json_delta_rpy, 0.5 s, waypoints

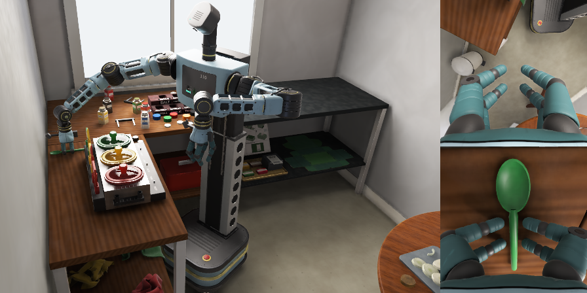R 481 -523 -8, 0 0 -100, -51 -86 0, 23, tips 19 -20 109, 19 20 108, -19 20 108, -19 -20 108. L 418 281 279, 0 0 -100, -100 3 0, 21, tips 19 19 131, 19 -19 131, -19 -19 131, -19 19 131. Base. Camera 1343 1040 1013, -70 -51 -49, -62 78 6

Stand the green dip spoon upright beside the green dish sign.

{"right": {"position": {"x": -0.4, "y": 0.1, "z": -2.5}, "rotation": {"roll": 0.0, "pitch": 0.1, "yaw": 0.1}, "grip": 0.09, "thumb": {"thumb_x": 0.0, "thumb_y": 7.7, "thumb_z": 0.4}, "index": {"index_x": 0.0, "index_y": -7.1, "index_z": 0.4}, "middle": {"middle_x": 0.0, "middle_y": -7.3, "middle_z": 0.3}, "ring": {"ring_x": 0.0, "ring_y": 7.1, "ring_z": 0.4}}, "left": {"position": {"x": 0.4, "y": -0.4, "z": 0.0}, "index": {"index_x": 0.0, "index_y": -0.1, "index_z": -0.1}, "middle": {"middle_x": 0.0, "middle_y": -0.7, "middle_z": -0.2}, "ring": {"ring_x": 0.0, "ring_y": 0.2, "ring_z": -0.3}}, "base": {"forward": 0.0, "left": 0.1, "turn_left": 0.0}}
